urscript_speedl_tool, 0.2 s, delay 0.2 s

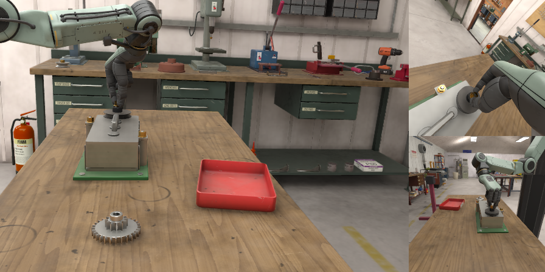R -237 226 1174, -1 100 0, -57 -1 82, 5, tips 19 39 149, 21 72 151, 8 53 77, -13 51 68. Base. Camera 364, 1 26 96, 100 -6 0

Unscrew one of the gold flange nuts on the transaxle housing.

speedl(in_tool([0.004, 0.004, -0.001, 0.01, 0.03, 1.48]), a=5)
rq_move(223)
set_thumb([0.005, -0.017, 0.000])
set_index([0.000, 0.028, -0.005])
set_middle([0.000, -0.015, 0.025])
set_ring([0.000, -0.002, 0.033])
set_base([0.000, 0.000, 0.00])
